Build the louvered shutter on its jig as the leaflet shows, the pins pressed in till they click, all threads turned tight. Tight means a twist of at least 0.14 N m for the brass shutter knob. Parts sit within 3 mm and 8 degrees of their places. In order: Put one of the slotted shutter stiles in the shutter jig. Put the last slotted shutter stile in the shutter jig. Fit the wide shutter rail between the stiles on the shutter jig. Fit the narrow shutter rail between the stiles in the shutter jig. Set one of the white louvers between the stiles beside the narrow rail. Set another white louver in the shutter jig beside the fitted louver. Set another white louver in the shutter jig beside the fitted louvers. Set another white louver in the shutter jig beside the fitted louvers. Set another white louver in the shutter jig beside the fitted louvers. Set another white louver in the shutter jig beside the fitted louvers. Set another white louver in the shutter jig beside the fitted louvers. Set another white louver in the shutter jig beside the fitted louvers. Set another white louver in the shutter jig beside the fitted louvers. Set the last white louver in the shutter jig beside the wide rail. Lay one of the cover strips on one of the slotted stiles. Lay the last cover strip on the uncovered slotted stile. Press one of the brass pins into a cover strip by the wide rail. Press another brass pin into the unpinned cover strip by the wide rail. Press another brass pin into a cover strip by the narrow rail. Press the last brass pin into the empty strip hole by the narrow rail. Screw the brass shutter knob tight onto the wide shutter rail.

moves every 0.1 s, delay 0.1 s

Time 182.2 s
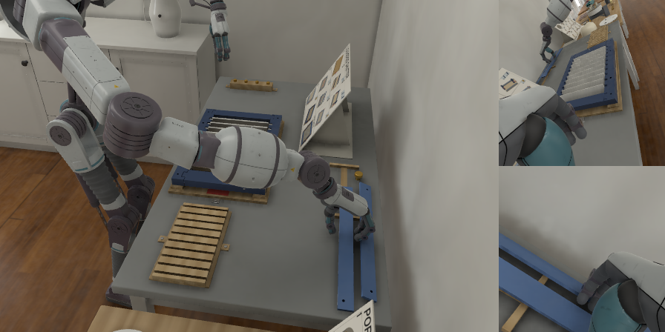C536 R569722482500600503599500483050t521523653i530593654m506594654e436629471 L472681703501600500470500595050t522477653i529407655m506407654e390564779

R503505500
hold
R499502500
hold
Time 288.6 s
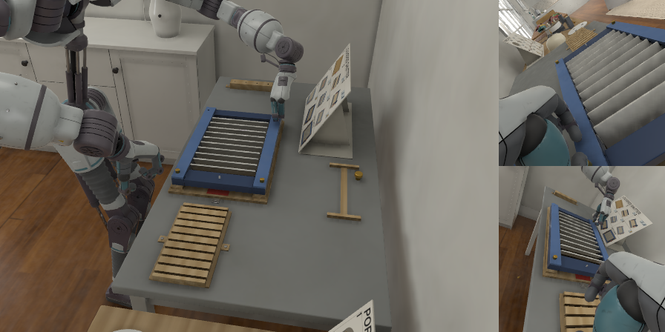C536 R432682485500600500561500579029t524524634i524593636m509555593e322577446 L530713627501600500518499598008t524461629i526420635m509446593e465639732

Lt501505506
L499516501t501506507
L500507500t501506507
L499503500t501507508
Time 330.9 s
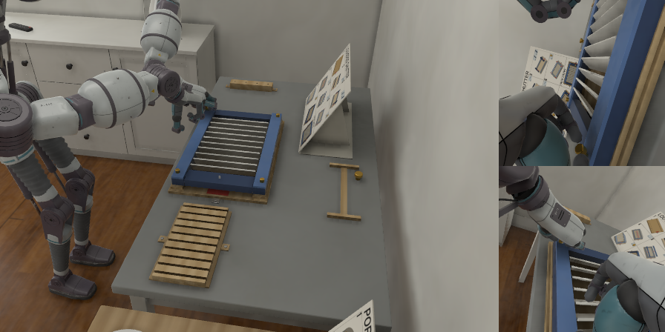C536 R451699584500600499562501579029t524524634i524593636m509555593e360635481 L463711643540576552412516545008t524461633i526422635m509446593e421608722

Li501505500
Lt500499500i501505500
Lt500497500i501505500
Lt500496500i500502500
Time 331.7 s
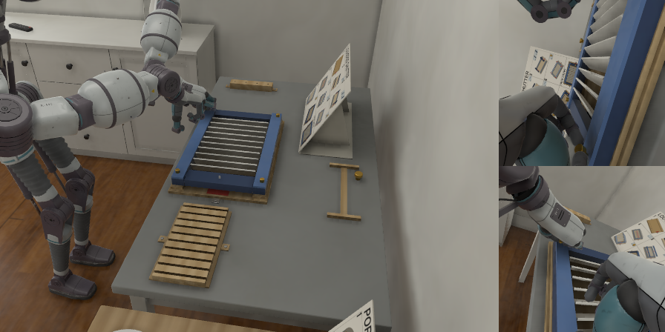C536 R451699583500600499562501579029t524524634i524593636m509555593e360635481 L463711643540576552412516545002t524459633i527428635m509446592e421608722

Lt501491497i501509496m500500496
Lm500500496
Lm500500496
Lm500500496
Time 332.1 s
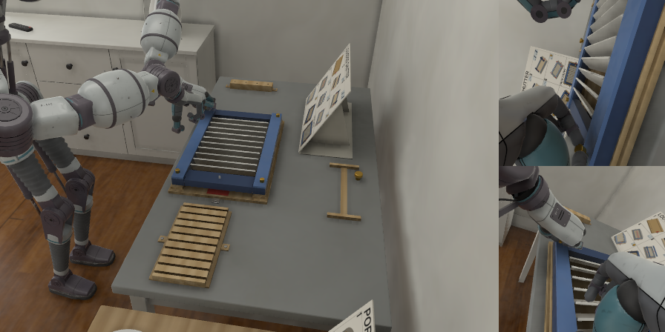C536 R451699583500600499562501579029t524524634i524593636m509555593e360635481 L463711643540576552412516545000t524458633i527429635m509446586e421608722

hold
L499499499m500500496
L498497498
L498494497497500502500
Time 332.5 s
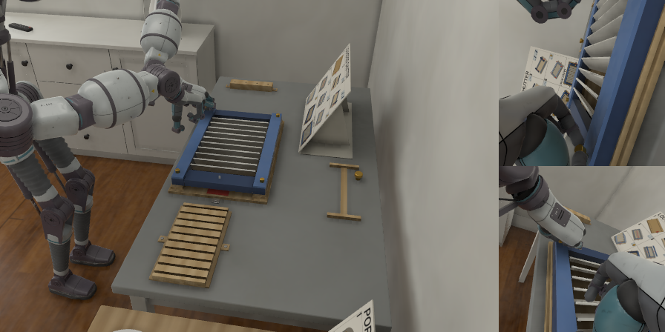C536 R451699583500600499562501579029t524524634i524593636m509555593e360635481 L463711643540576552412516545000t524458633i527429635m509445582e421608722

L499493498492500505500m500499498
L502492501487500508500
R500500501 L503493504483500510500e484487535
L505494507482500511500e481487538
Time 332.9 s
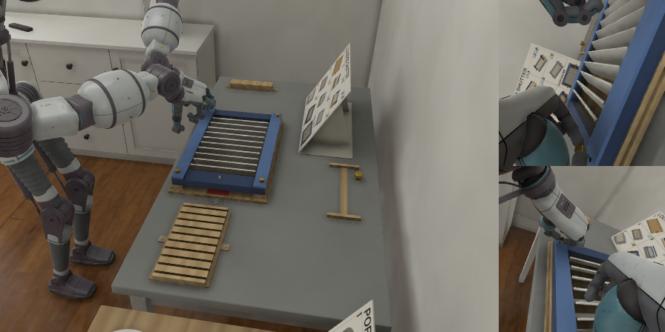C536 R451699583500600499562501579029t524524634i524593636m509555593e360635481 L462709642535583544411515543001t524458633i527429635m509445579e419606728

L505496508481500512500e478490538
L505497508481500512500e477492536
L505498507480500511500e477493533
L504500507482500511500
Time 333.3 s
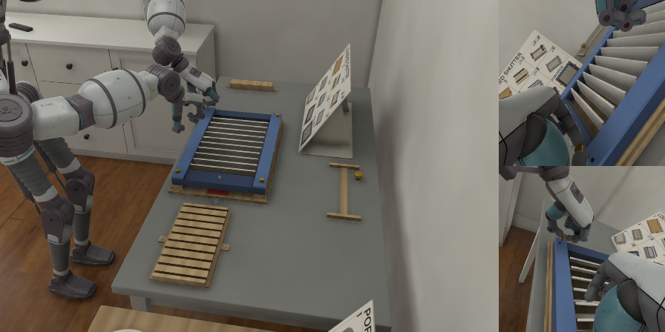C536 R451699584500600499562501579029t524524634i524593636m509555593e360635481 L464708644519596518409510540001t523458633i527429635m509444579e411601742

L504501507483500510500
L504501505486500508500
L503501504490500506500
L501500502494500503500
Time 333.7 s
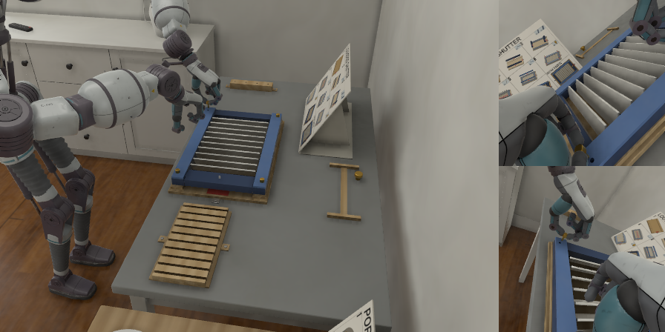C536 R451699584500600499562501579029t524524634i524593636m509555593e360635481 L465708645507600499408507538001t523458633i527429635m509444579e404600752

hold
hold
hold
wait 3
L500501501
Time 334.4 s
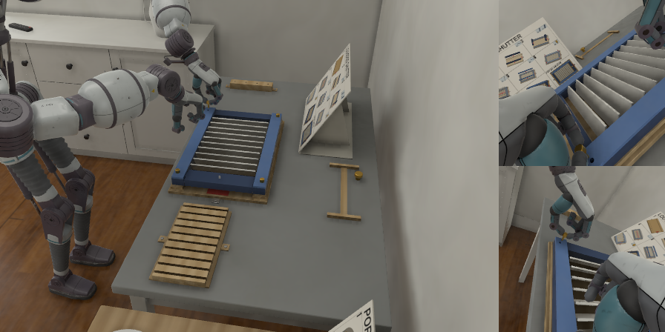C536 R451699584500600499562501579029t524524634i524593636m509555593e360635481 L465708646505600494408507538001t523458633i527429635m509444579e402600753

hold
hold
hold
L498503499502500497500
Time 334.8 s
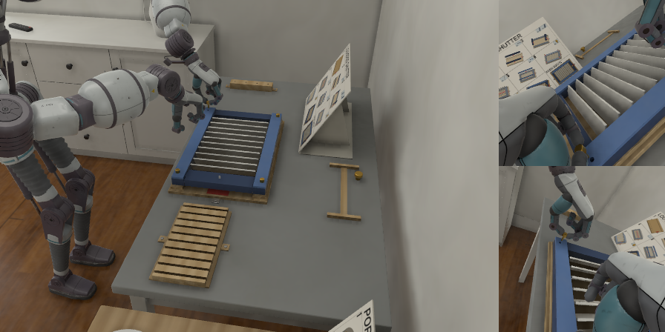C536 R451699584500600499562501579029t524524634i524593636m509555593e360635481 L465709646505600494408507538001t523458633i527429635m509444579e402600754

L497505498502500494500
L497504498
hold
hold
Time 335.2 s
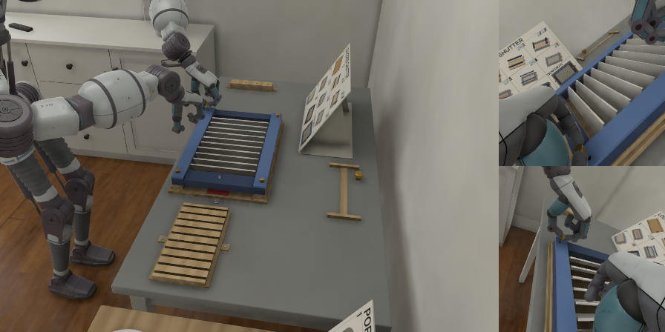C536 R451699584500600499562501579029t524524634i524593636m509555593e360635481 L464710645510599496408511538001t523458633i527429635m509444579e402603754

hold
L500503500
L500505500
hold
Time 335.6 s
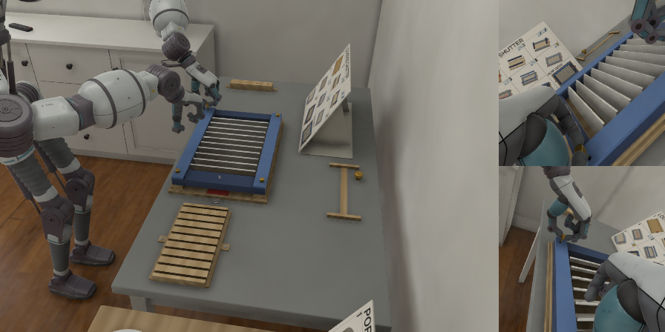C536 R451699584500600499562501579029t524524634i524593636m509555593e360635481 L464710645510599496408511538001t523458633i527429635m509444579e401603754

L501502500
L501502500
L500503500
L500505501
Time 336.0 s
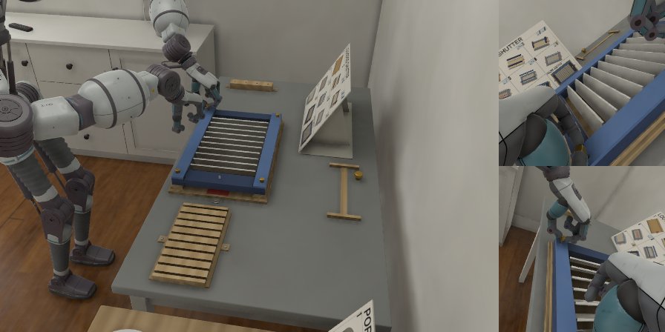C536 R451699584500600499562501579029t524524634i524593636m509555593e360635481 L465712645510599496408511538001t523458633i527429635m509444579e402604753

L500506501e502501497
L500506500501500500500
L500505500t503491497
hold
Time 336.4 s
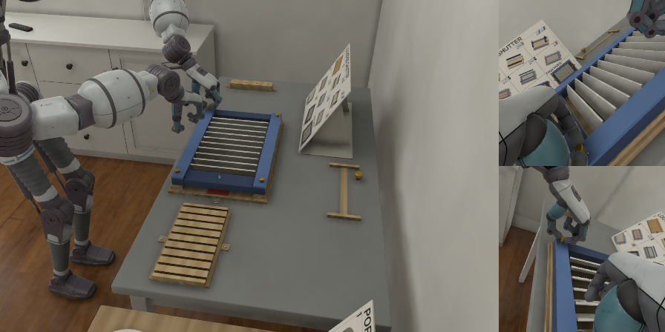C536 R451699584500600499562501579029t524524634i524593636m509555593e360635481 L465712645510599496408511538001t523458632i527429635m509444579e402604753

L500504500500500500500
hold
Lt502490496i502511494
L500503500t503484493i503516491m500500501
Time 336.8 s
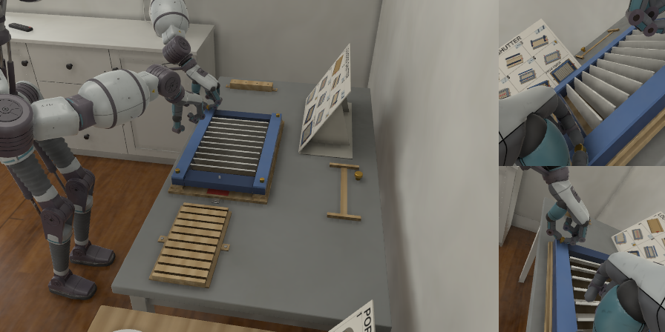C536 R451699584500600499562501579029t524524634i524593636m509555593e360635481 L465713646510599496408511538001t524458633i527429635m509444579e402605752

L500505500t503483492i503517490
Lt503482492i502518489
Li499518489m500500499
hold
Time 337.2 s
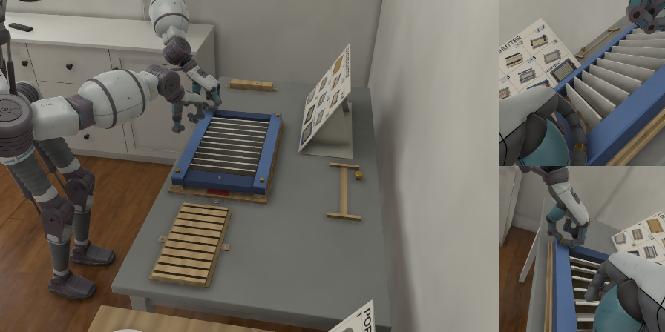C536 R451699584500600499562501579029t524524634i524593636m509555593e360635481 L465714646510599496408511538000t523456632i531429635m509444579e402605752

hold
Lt504488495i503514492
Lt501496499i501505498
Lt499500500i501500500
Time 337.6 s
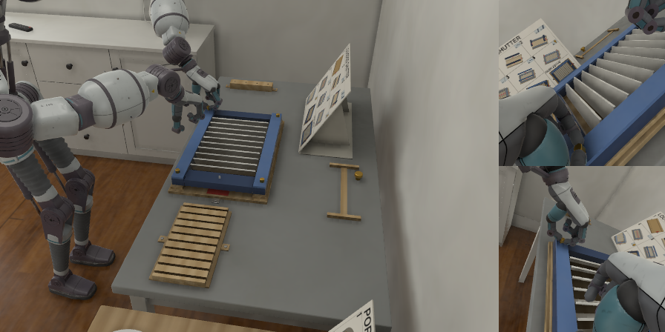C536 R451699584500600499562501579029t524524634i524593636m509555593e360635481 L465714645510599496408511538000t523456632i527429635m509444578e402605752

Lt499501500m500500501
Li501500500
Lt500501500i500500499
Lt500503500i499497500
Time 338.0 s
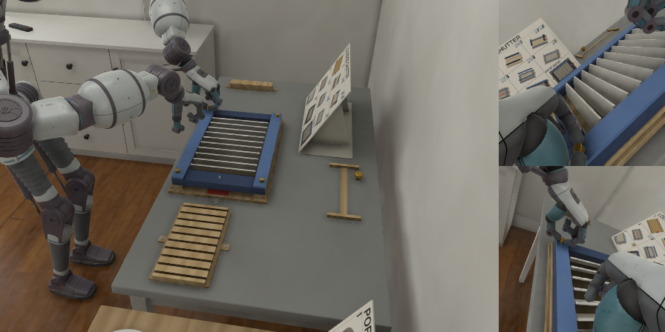C536 R451699584500600499562501579029t524524634i524593636m509555593e360635481 L465714646510599496408511538002t522458632i528427636m509444579e402605752

L500501500t501507500i498492499m500501504
Lt502509501i498491499m500500507
Lt502504501i499495500m500500507
L500498500t501500501i500499500m500500508
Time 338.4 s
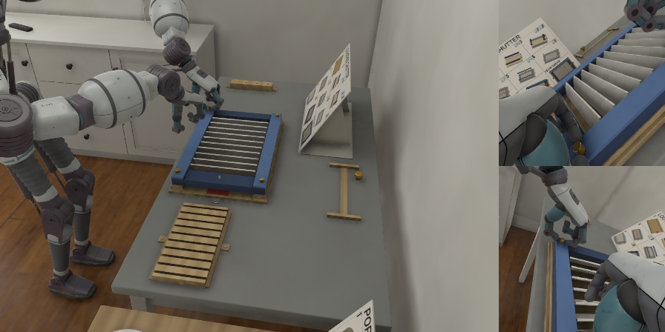C536 R451699584500600499562501579029t524524634i524593636m509555593e360635481 L465715646510599496408511538013t523465632i526419635m509445584e402606752

L501489499500500501500m500501506
L503481499501500502500i500501500m500501505
L511484496502500505500
L516493493503501508500e519479481
